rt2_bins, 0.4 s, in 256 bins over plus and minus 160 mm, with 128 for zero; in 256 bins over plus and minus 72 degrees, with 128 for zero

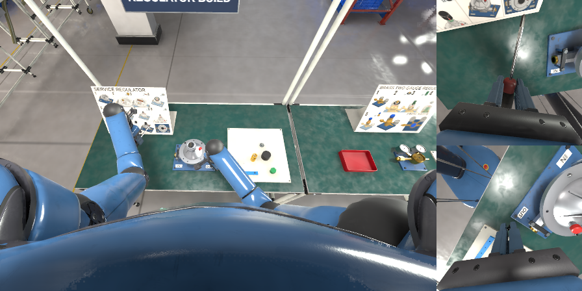R 388 31 115, 1 4 -100, 71 71 4, 8. L 505 434 166, -6 -2 -100, -36 -93 4, 27. Base. Camera 93 1 942, 45 1 -89, 2 -100 0

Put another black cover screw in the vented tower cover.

0 143 199 142 127 129 129 255 128 128 128 128 128 128 255 128 128 128
